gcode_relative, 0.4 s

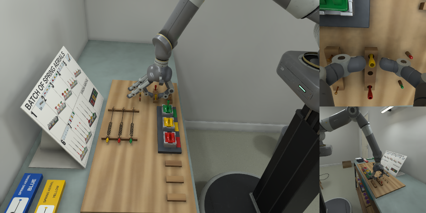R 571 -274 42, 7 -1 -100, 100 -6 7, 21, tips 0 -23 158, 30 122 159, 0 21 160, -30 122 159. Base. Camera 686 673 708, -12 -79 -60, -99 9 8

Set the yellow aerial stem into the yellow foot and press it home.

G91 G1 X0.0 Y0.0 Z0.0 A0.0 B0.0 C0.0 S8.3
M100 (thumb) 0.0 5.9 -0.2
M100 (middle) 0.0 -7.0 -0.4
